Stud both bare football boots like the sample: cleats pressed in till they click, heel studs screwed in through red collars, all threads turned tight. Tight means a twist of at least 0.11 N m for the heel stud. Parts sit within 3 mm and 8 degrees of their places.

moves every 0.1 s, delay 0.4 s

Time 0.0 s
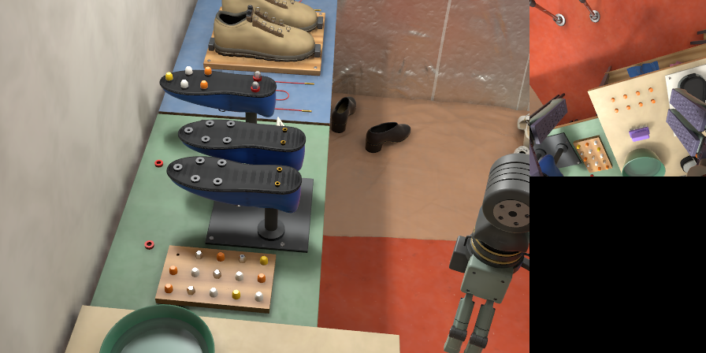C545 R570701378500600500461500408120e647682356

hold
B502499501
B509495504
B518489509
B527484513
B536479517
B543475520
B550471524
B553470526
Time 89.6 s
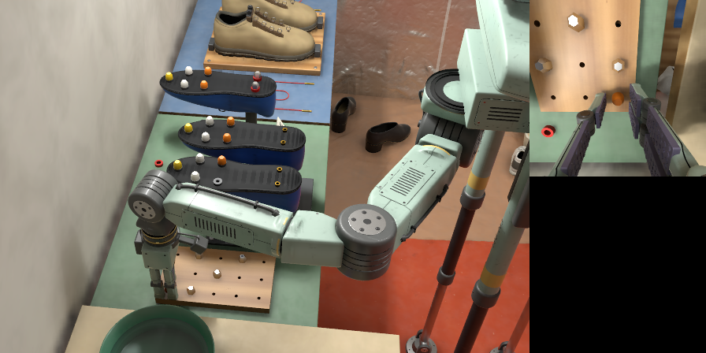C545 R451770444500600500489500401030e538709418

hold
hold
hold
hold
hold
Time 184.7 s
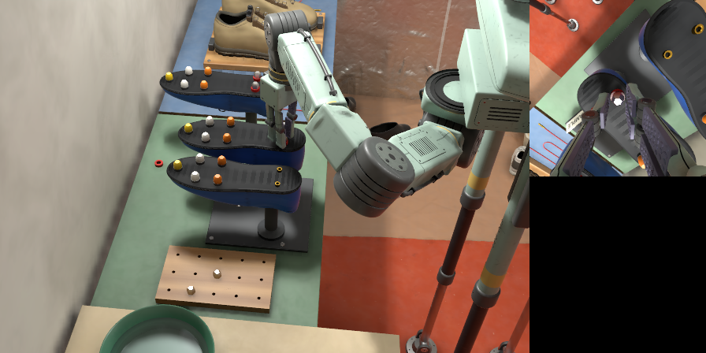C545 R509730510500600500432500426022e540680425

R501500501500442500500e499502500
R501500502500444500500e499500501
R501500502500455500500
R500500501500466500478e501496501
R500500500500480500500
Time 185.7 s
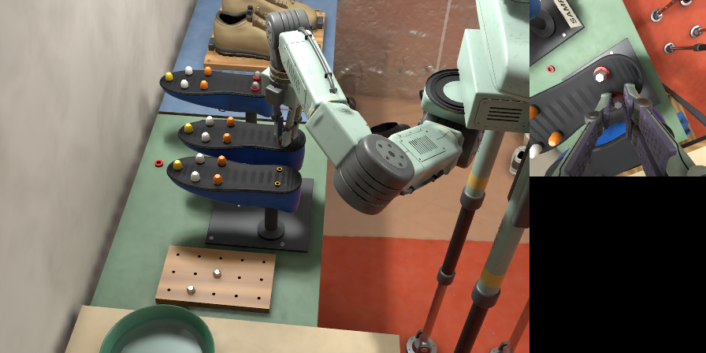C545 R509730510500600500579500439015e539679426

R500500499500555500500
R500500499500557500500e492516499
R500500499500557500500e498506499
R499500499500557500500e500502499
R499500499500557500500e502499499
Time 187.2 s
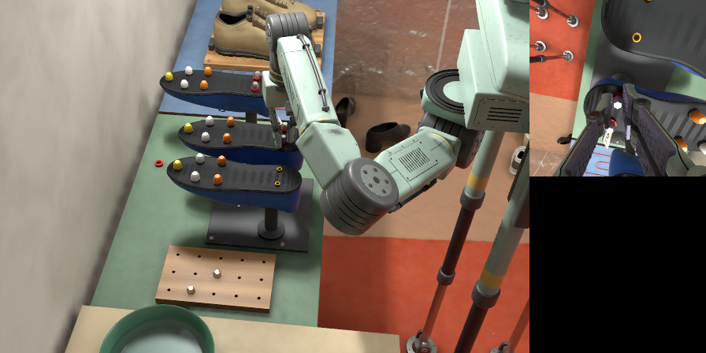C545 R509730509500600500401500485014e535690425

R499500503500557500500e499497502
R499500503501558500500e500498501
R499500503501556500500e497504501
R500500503500551500500e499499501
R500500502500543500500e499499501
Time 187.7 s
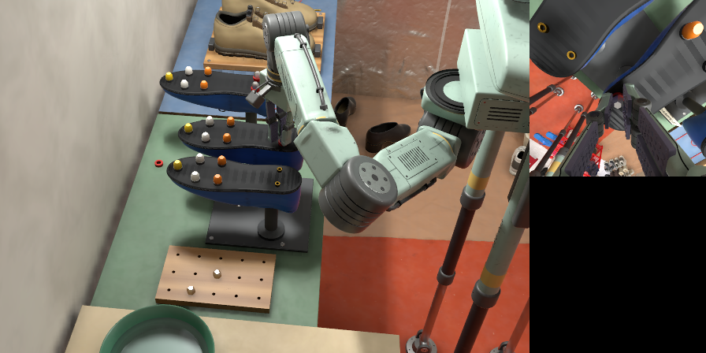C545 R508730509500600500445500583014e534689425

R500500502500527500500
R500500501501512500500
hold
hold
R501500501500501499510
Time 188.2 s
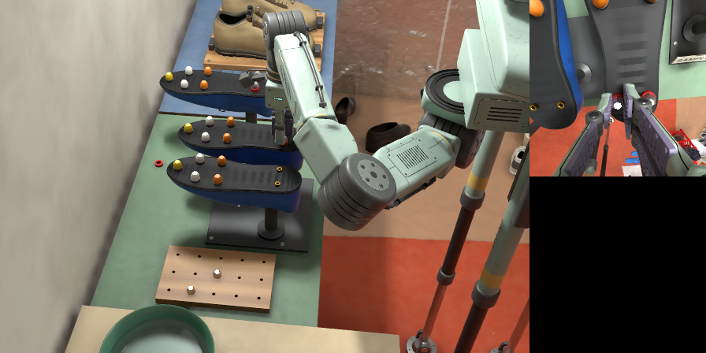C545 R507730510500600499527501596015e534688426

R501500501500501499508
hold
hold
R500499499500500500511
R500495500
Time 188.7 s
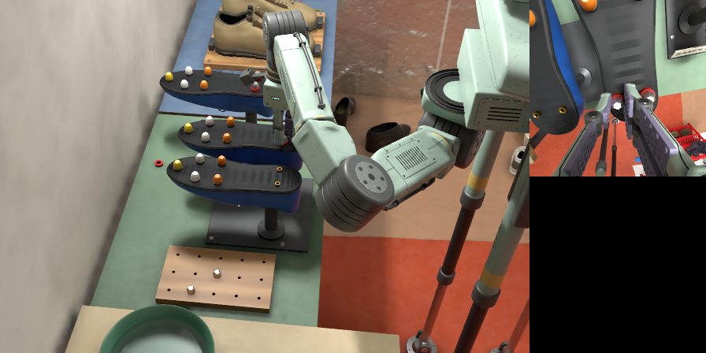C545 R508730510500600500532500595019e533690426

R499489501
R495484504500499500500e499489505
R490482509500498500500
R480486519500497501500
R470492527499496500500e477487529
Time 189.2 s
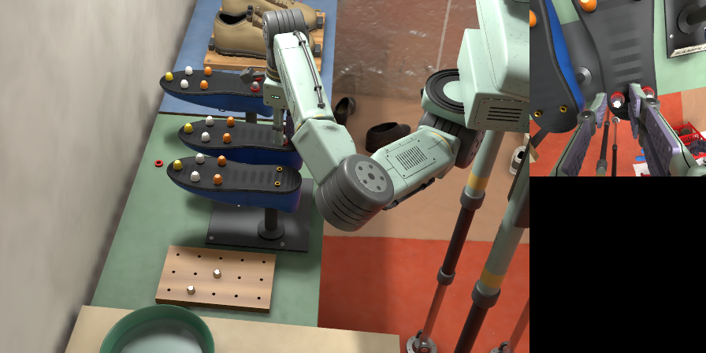C545 R508729510500600500532500595032e533689426

R464498533499495500500e474488535
R461500535500495501500e473491539
R461503536500495501500e474496539
R461507535500495501500e476499539
R462514534500495501500e478503537
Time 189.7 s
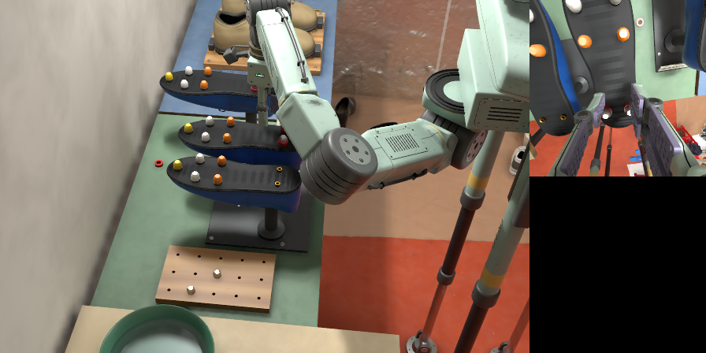C545 R498722519501600499527501596034e527683435

R466520530500495501500
R476528521500495501500
R486537512500496501500
R494545504500496501500e494518498
R498550499500495501500e496518494
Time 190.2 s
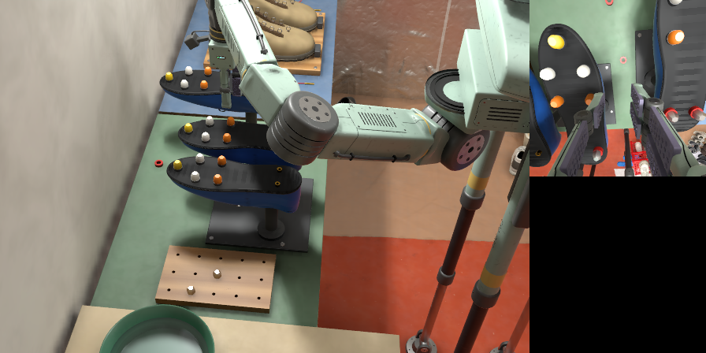C545 R478726538501600498519501598034e514681455

R500553498500495501500e496521493
R500553498500495501500e496524494
R500547499500495501500e496521497
R501541499500496500500e497519497
R501528499500497500500
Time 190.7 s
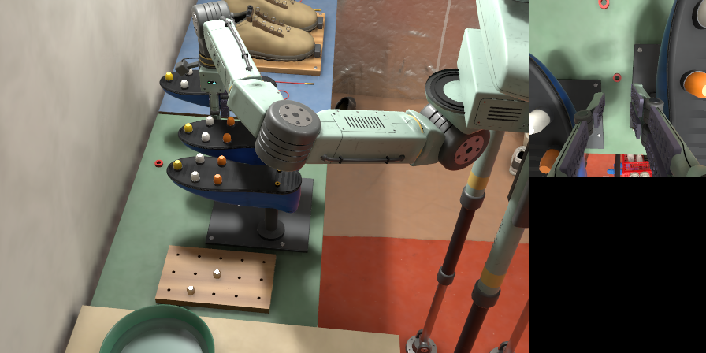C545 R473748542501600498510502599034e508690461

R500517499
R500508500
hold
hold
hold
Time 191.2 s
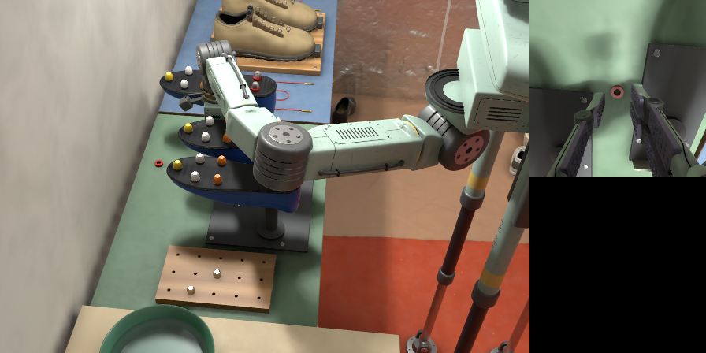C545 R473769541500600497503503600034e506700459

R500505499
R500511499
R500512499
R500509500
R500506500
R500504500
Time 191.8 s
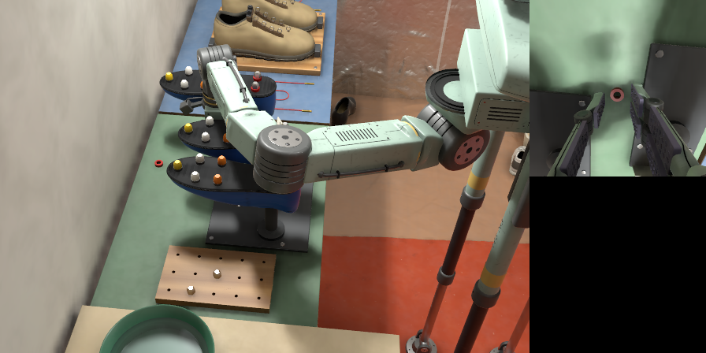C545 R473771541500600497503503600034e506702459

hold
hold
R500500500500500500482
hold
hold
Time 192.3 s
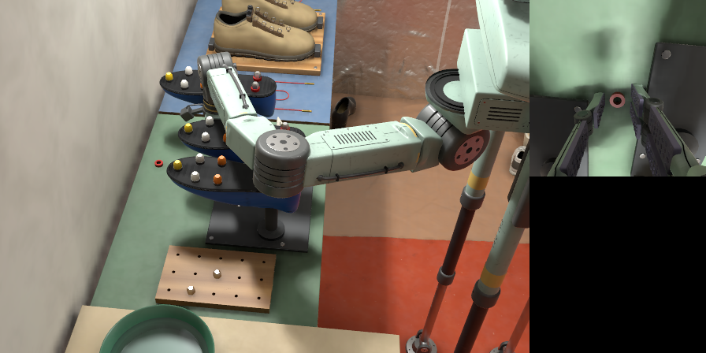C545 R473775541500600497503503600034e506705459

hold
hold
hold
hold
R500499500500500500497
hold
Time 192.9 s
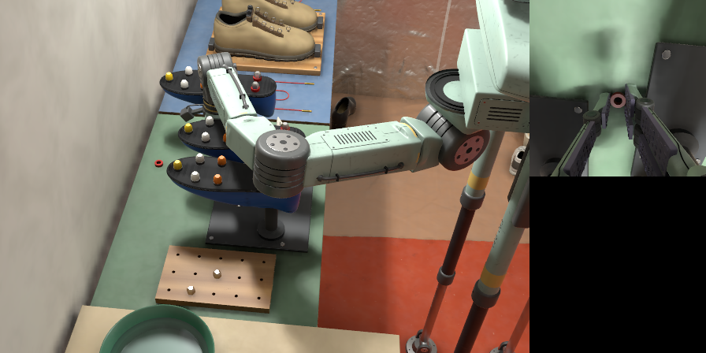C545 R473775541500600497503503600019e506705459

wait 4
R500494500
R500486500500499500500e501491501
R500472500500495500500e502483502
R500461501500491500500e504477501
R500450502500487500500e505473502
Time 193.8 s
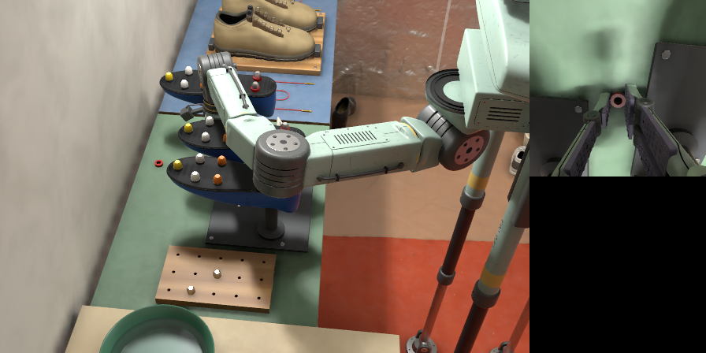C545 R473775541500600497503503600018e506704459

R500446501500484500500e506471504
R500443502500483500500e506471506
R500442501500482500500e507471507
R501444499500482499500e509472505
R503446495500482499500e511472503
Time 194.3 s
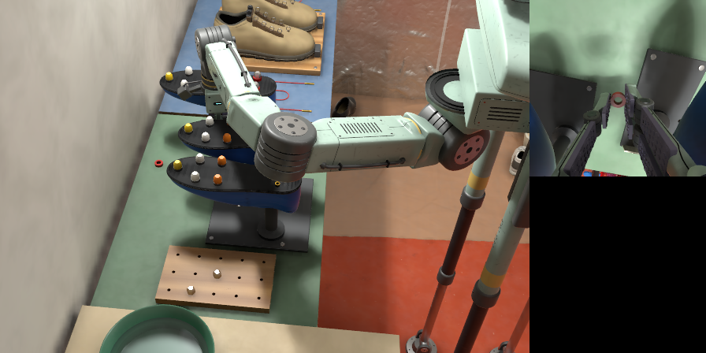C545 R473756541500600497488503599018e507695459

R509452485500483500500e514476493
R515458474499483500500e514489481
R520466462499483500500
R522475456500482499500
R524482451500482499500
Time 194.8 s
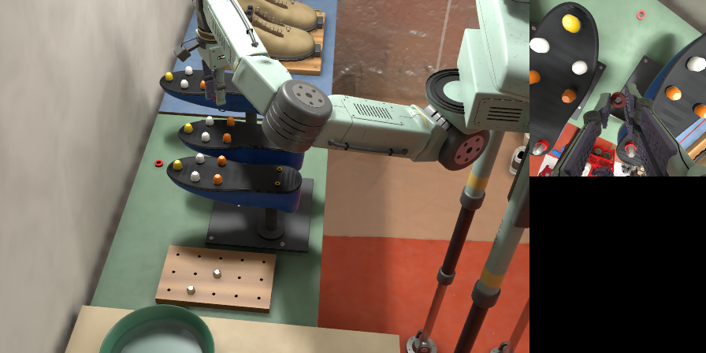C545 R474726540501600498457502590018e512680462

R526488450500482499500e536493458
R526492449499483499500e539494459
R526495448499482499500e542498460
R526498448500483499500e543502462
R526502448500483499500e546505463
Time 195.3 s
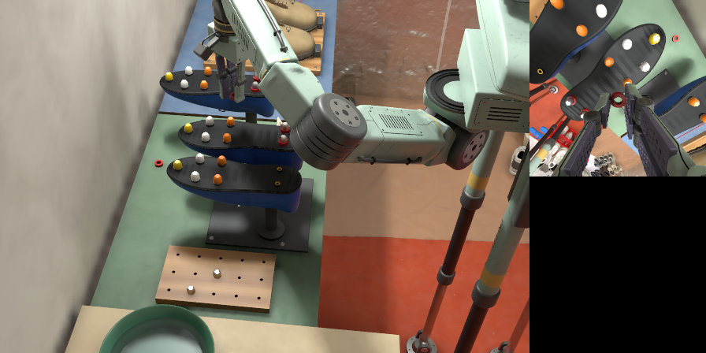C545 R485711519501600499431502572018e523675445

R525507450500483499500e545508467
R525514453499483499500e545512470
R518522465499485499500e535514477
R511529478500487500500e524514484
R505527490500491499500
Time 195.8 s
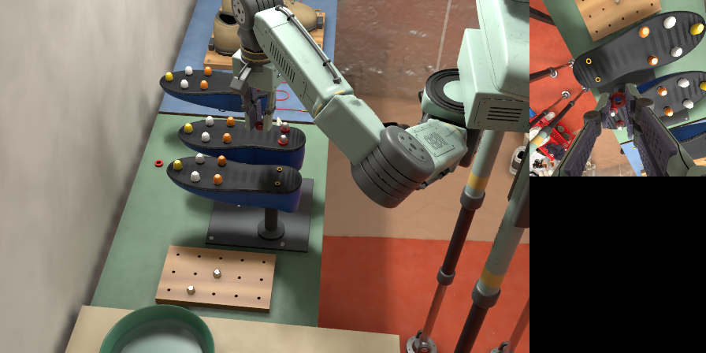C545 R497709495502600499413502549018e546674425

R502518497500494499500
R501509500
hold
hold
hold
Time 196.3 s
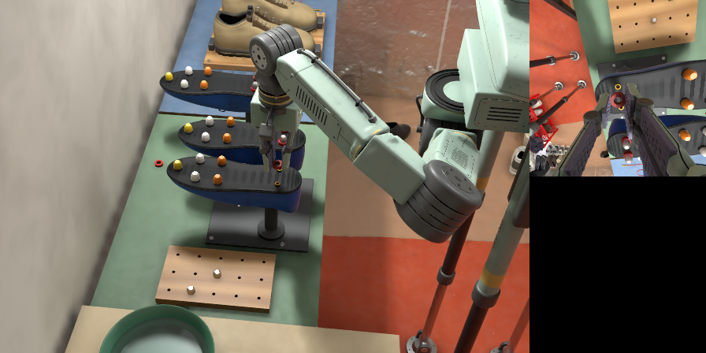C545 R505721479503600500403503525018e562681413

R500509500
R500517499
R500519499e502506497
R500514500
R500510500
R500508500
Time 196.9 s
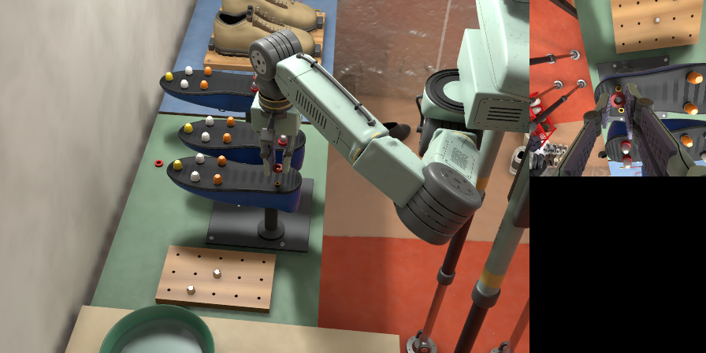C545 R505723479503600500403503523018e562682413

R500506500
R500505500
R500504500
R500504500
hold
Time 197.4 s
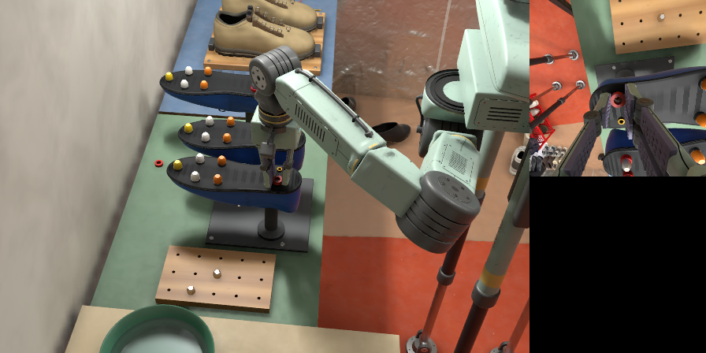C545 R505731479503600500403503523018e562685412

hold
R500501500500500500509
hold
hold
hold
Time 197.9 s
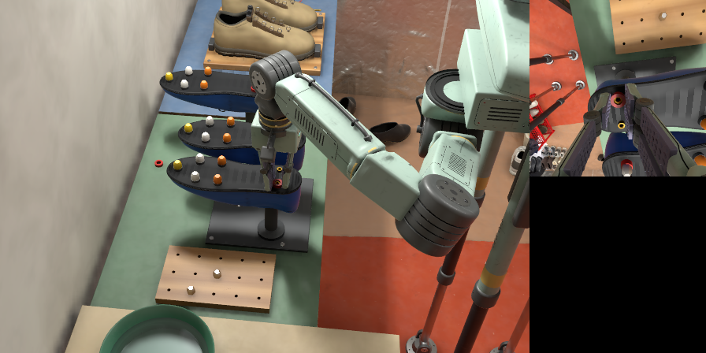C545 R505733479503600500403503523018e562686411

R500499500
R499494500
R499486500500499500503
R499476500500496500500e503485505
R499467500500491500500
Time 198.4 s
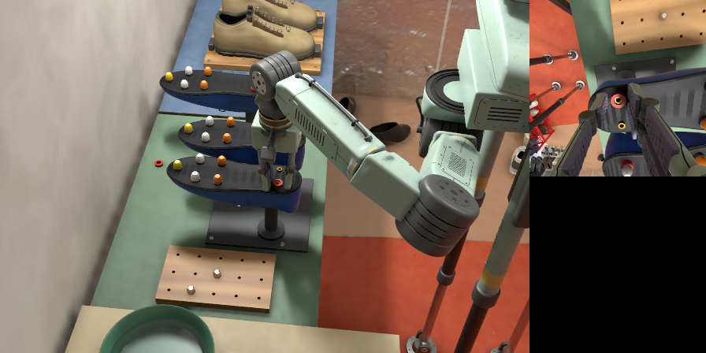C545 R505733479503600500403503523027e562686411

R498460499499486501500
R495457496500482501500e496487507
R488460490500480500500e492493506
R480464483500480500500e490494507
R473474477500480500500e488497506
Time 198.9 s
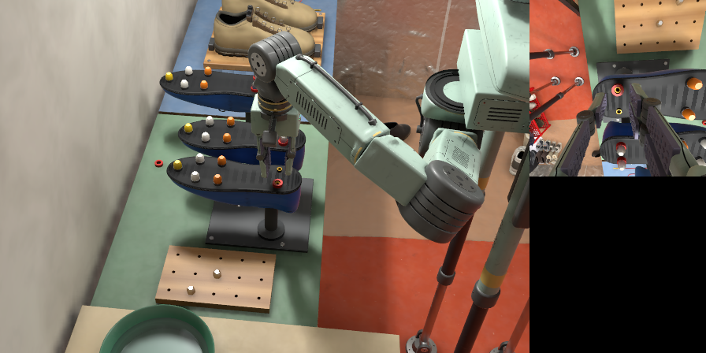C545 R505721479503600500401503514030e563681413

R468483472500480500500e488499505
R465494469500480500500e490498505
R466501469499480500500e492498505
R466509469499480501500e492500503
R469518472499480501500e493504501
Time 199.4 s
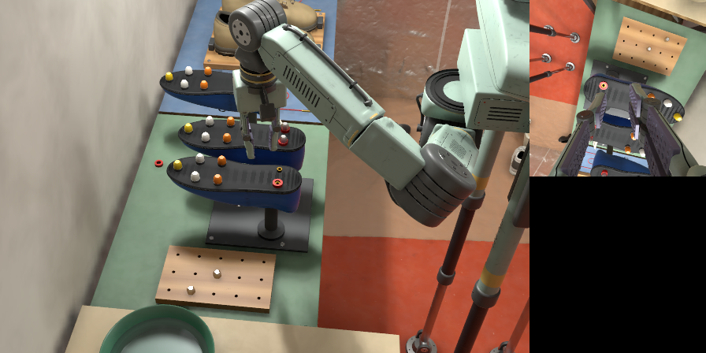C545 R495703471502600501402502479030e559676417

R476529478499480501500e495510497
R482539484499480501500e499513494
R490546491499480501500e504515491
R497547497499480501500e505515491
R500547500499481501500e506515491
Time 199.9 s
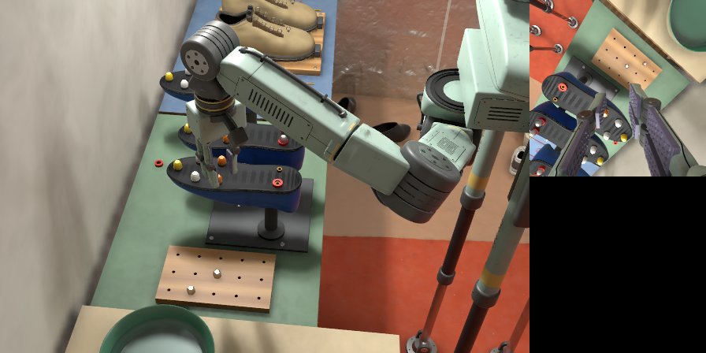C545 R478706455502600502416502445030e554676419

R500547500500481501500e504515492
R500548500500480501500e503514493
R500546500500480500500
R501546500500480500500
R500547500500481500500e500516495
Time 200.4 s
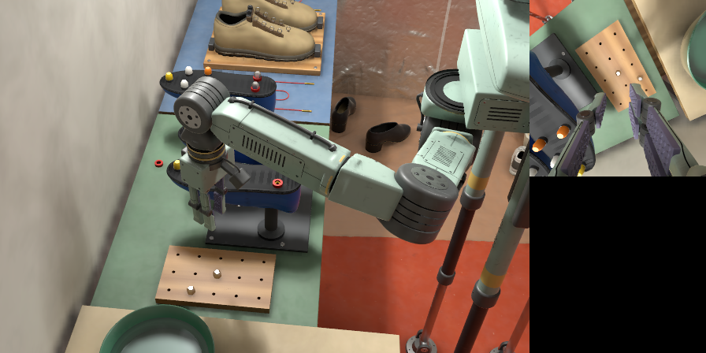C545 R475730452501600500441501419030e555683415

R500542500500483501500
R500538500499484501500
R500526500500488500500
R500516500500493500500
R500507500
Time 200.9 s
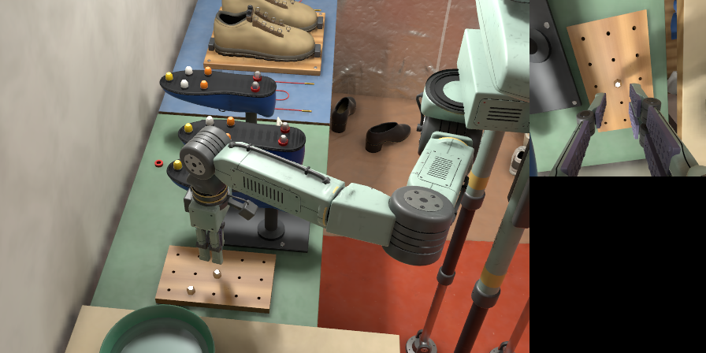C545 R475755452500600500474501404030e555692412

R501502501500499500500
R500500500
hold
R500501500
R501506501
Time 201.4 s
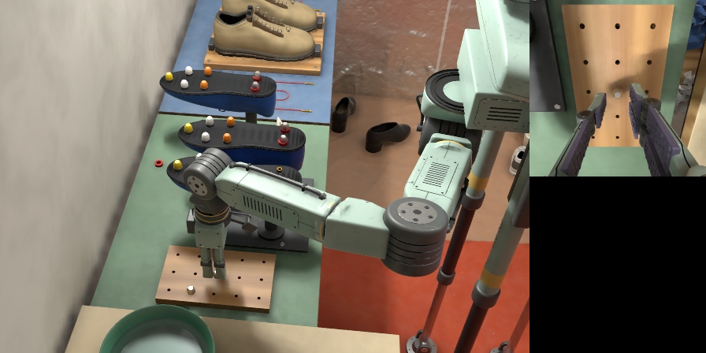C545 R475766452500600500488500401030e555697411

R501511501e499502500
R501512500
R500509500
R500506500
R500503500
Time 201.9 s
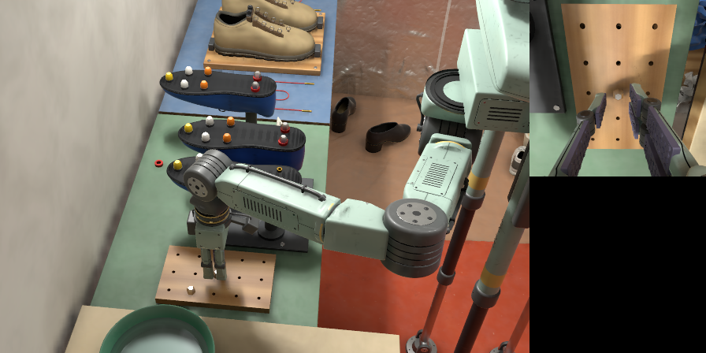C545 R475767453500600500489500401030e555698410

hold
R500500500500500500470
R500500500
hold
hold
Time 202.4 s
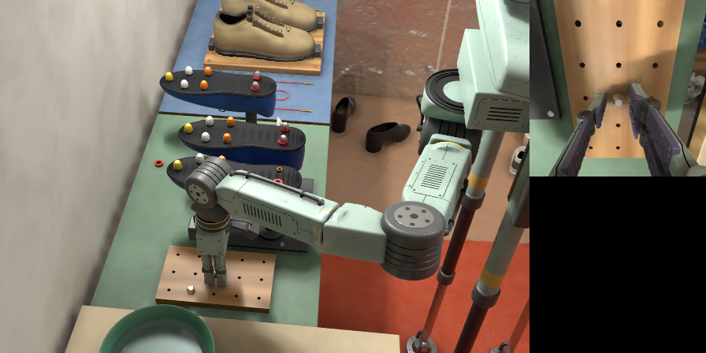C545 R475771453500600500489500401030e554699410

hold
hold
hold
hold
R500499500
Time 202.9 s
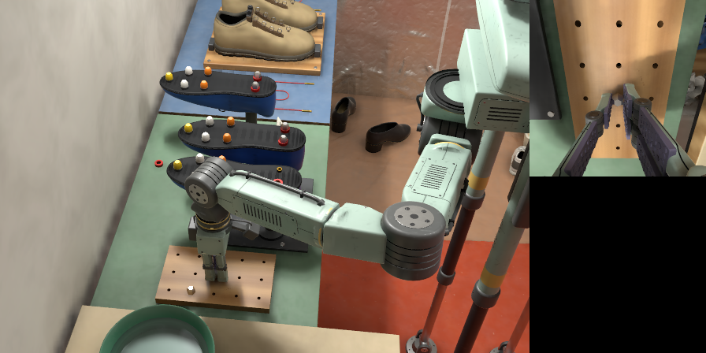C545 R475771453500600500489500401014e554699410

R500495500
R500488500
R500478500500497500500
R500469500500492500500e503482503
R500462500500487500500e503477505
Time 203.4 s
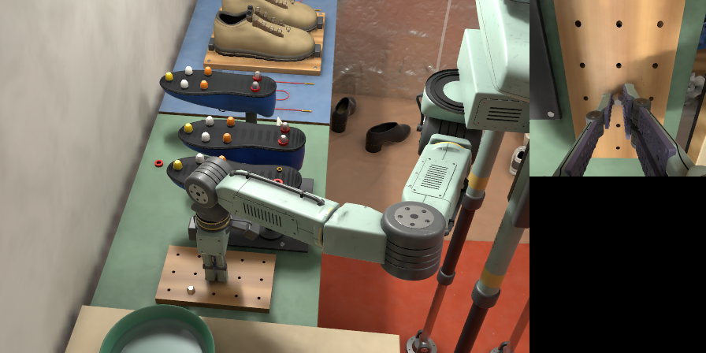C545 R475771453500600500489500401014e554699410

R500457500500484500500e503475506
R500455500500482500500e503475507
R500455500500482500500e501484505
R501455501500481500500e500491504
R503457502500482499500
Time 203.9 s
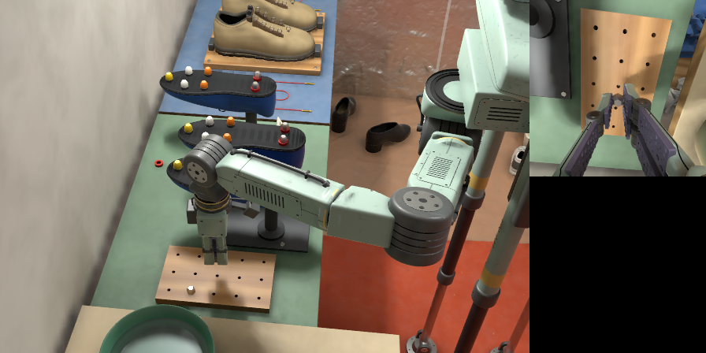C545 R475758453500600500499500400014e556692411

R509459508500482499500
R515463514500482500500e505488503
R522470519500482500500e508492500
R527477524500481499500e508496499
R531484527500482499500e508498498
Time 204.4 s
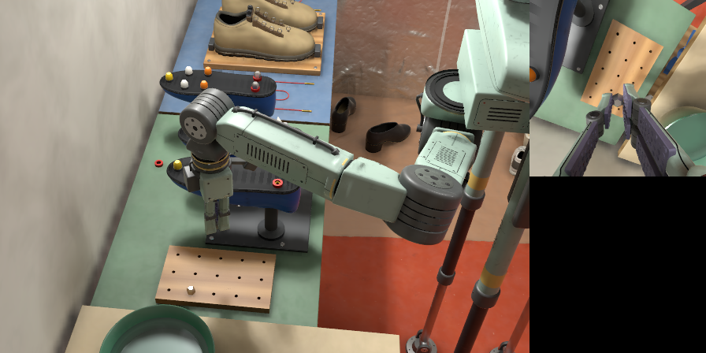C545 R476732453500600500535500406014e557683414

R532489529500482500500e506504496
R533494529501482500500e505504496
R533498529501482499500e507497499
R529504525501484499500e506497500
R524509521500486499500e500507497
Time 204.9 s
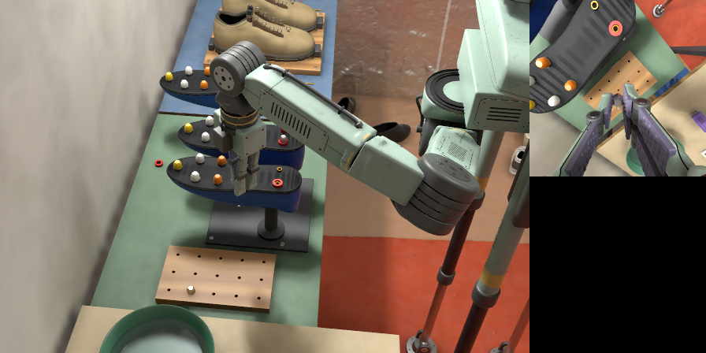C545 R490718465499600499564500424014e561678415

R514511513501490499500e497511496
R506511506501493499500e498507497
hold
R501503500
hold
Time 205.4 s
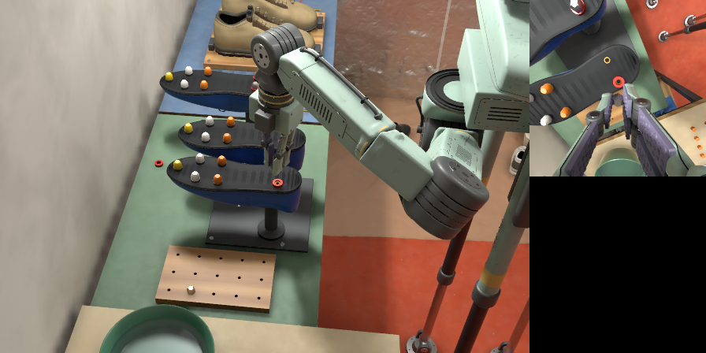C545 R504719477499600499583500444014e564679413

hold
R499508501
R500515501
R500517501
R500513500
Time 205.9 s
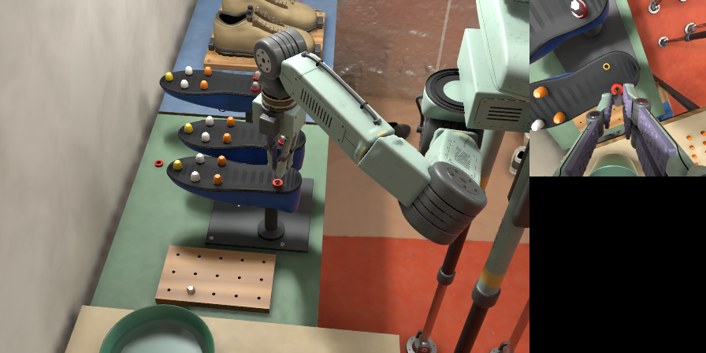C545 R505722479500600500586500449014e564681413

R500509500
R500507500
R500505500
R500504500
R500503500
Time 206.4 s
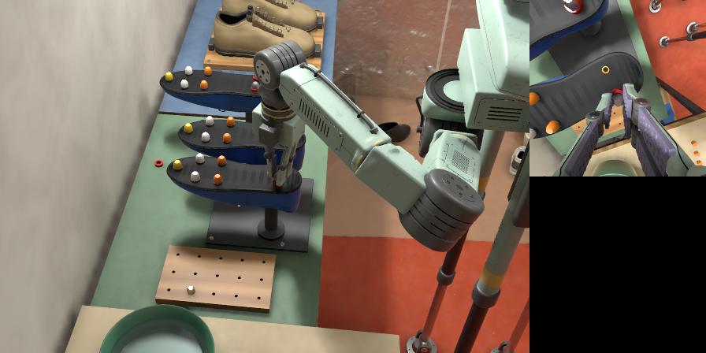C545 R505728479500600500586500449014e563684412

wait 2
R500503500500522500500
R500503500500543500500e491518497
R500503500500552500500e496510498
R500503500500554500500e500501500
R500503500500554500500e500502499
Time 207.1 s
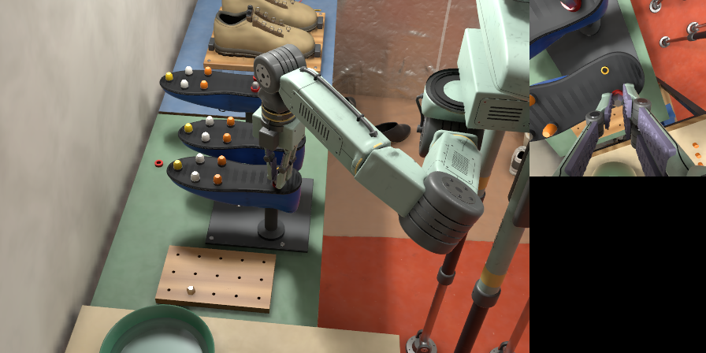C545 R505730479500600500586500449014e563684411

R500503501500555500500e501499500
R500503501500555500500e498506499
R499503501500554500500e499504499
R499503501500554500500e499503499
R500503501500555500500e500501499
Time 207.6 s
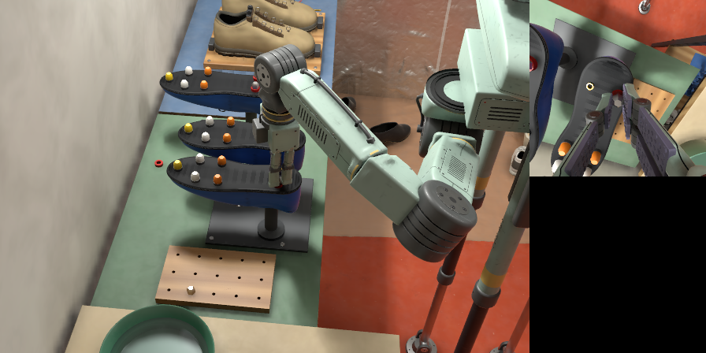C545 R505730479500600500517500401014e561689410

R500503502500554500500e500500500
R500503502500555500500e499502500
R500503502500555499500e500499500
R500503502500555499500e499501500
R500503502501555499500e500500500
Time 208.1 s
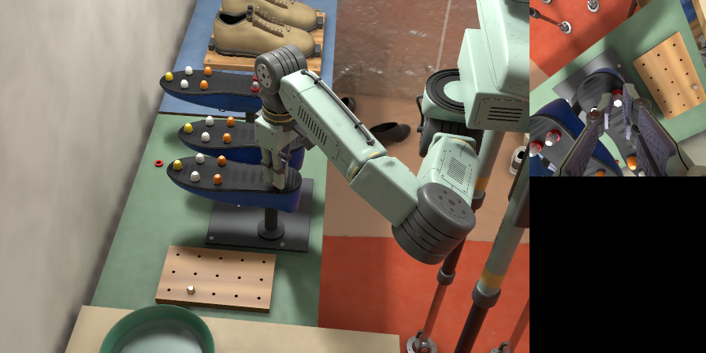C545 R505730478500600500428500430014e561689410

R501503502501555499500e500500500
R501503502500554500500e499503499
R501503502500554500500e500500500
R501503502500555499500e499501500
R501503502500555499500e499501500
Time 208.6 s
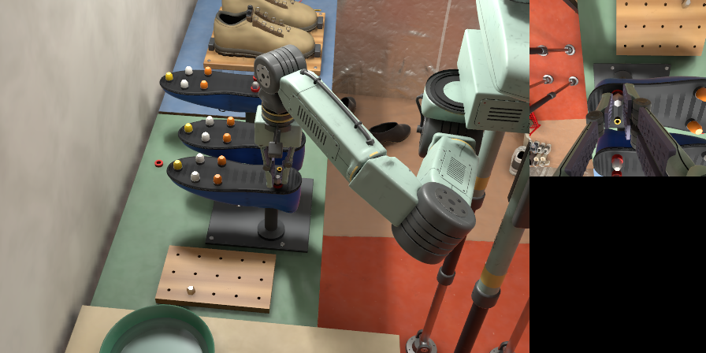C545 R505730478500600500402500521014e561689410

R502503502500555499500e500500500
R502503502500555499500e499503499
R502503501500555499500e498503500
R502503501500553499500e498505499
R502503501500547499500e494511499
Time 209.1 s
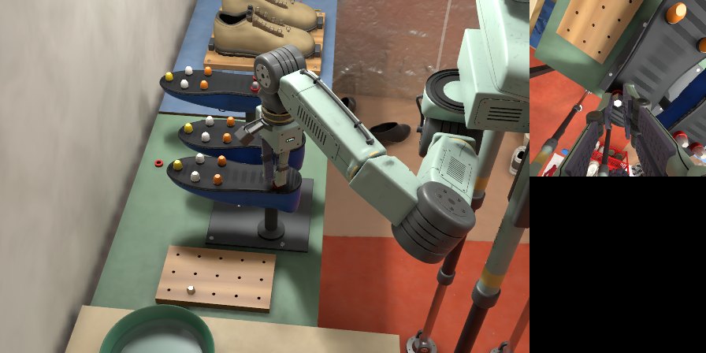C545 R505730479499600500461500592014e561689410

R502503501500540499500
R502503501500525499500
R502503500500510499500
hold
hold
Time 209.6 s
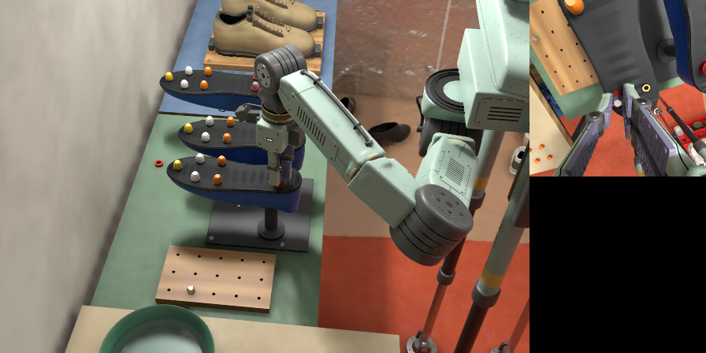C545 R505730479499600500551500586014e560691410

R502503500500500499510
R502503500500500499508
hold
hold
R500499501500499500500
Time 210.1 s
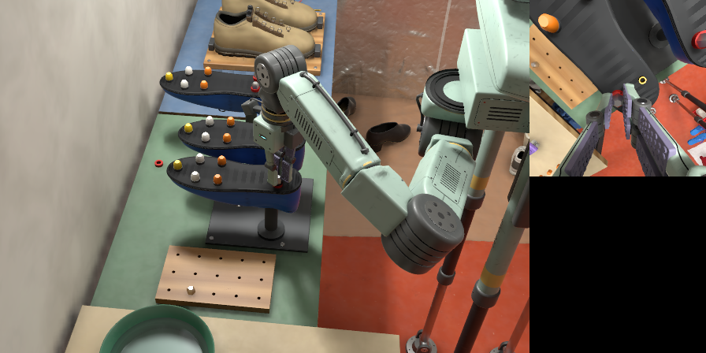C545 R505730479499600500569500573014e558695410

R499498500500493500500e503492501
R499497500500483500500
R500498500500467500500e510480502
R501499500500452500500
R501500500500445500500e516471505
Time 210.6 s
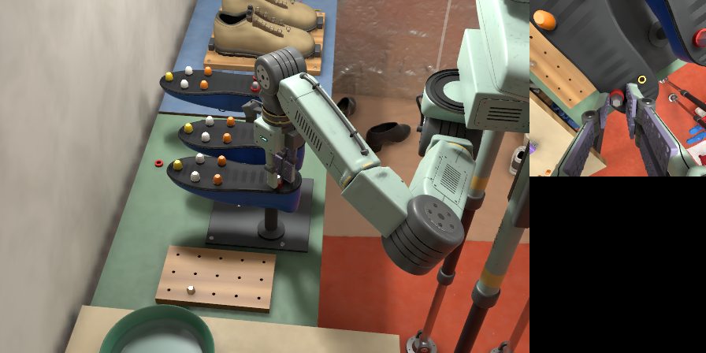C545 R505730479500600500568500573022e558695410

R500500500500444500500
R500500500500444500500e510483504
R500500500500446500500e501498501
R500500499500444500500e501498501
R500500500500444500500e501499500
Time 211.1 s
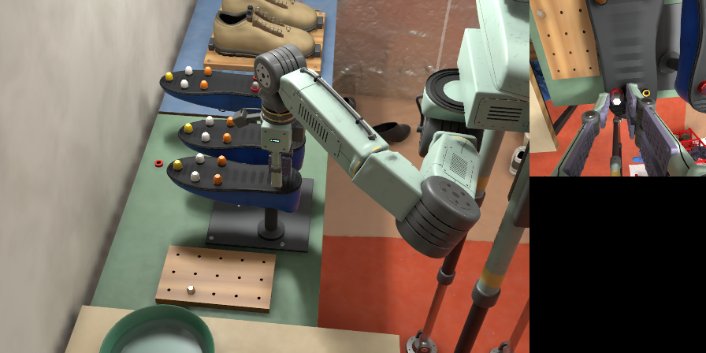C545 R505730479500600500521500598022e563685411

R500500500500445500500e499503499
R500500500500445500500e500500500
R500500500500445500500e500500500
R500500500500444500500e499503499
R500501500500445500500e501500500
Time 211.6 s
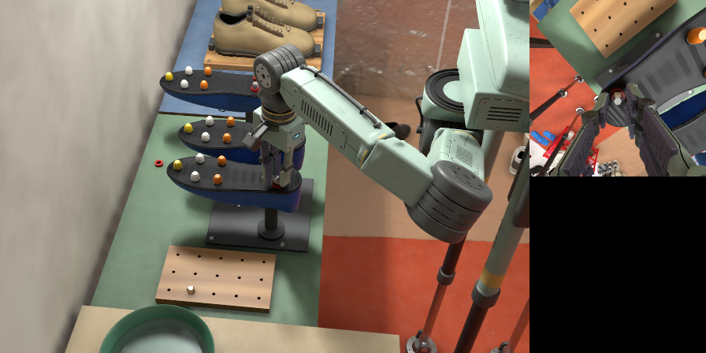C545 R505730479500600500421500561022e565680412

R500500500500444500500e501499500
R500500500500444500500e498502500
R500500500500445500500e500499500
R500500500500445500500e500500500
R500500500500443500500e502497501
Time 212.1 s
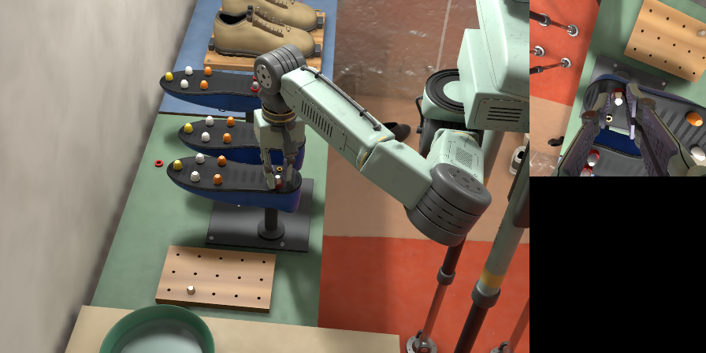C545 R505730479500600500403500476022e565681412

R500500500500443500500e501498501
R500500500500443500500e498502500
R500500500500445500500e500500500
R500500500500445500500e501499500
R500500500500444500500e499502499
